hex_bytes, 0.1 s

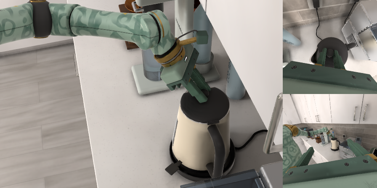R -275 492 93, 50 7 87, 87 -11 -49, 110. L 100 757 669, 57 80 -21, -33 -1 -94, 24. Camera 997, -5 75 66, 100 6 0

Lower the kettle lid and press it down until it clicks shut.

800800800800800800000800800800800800800CC8
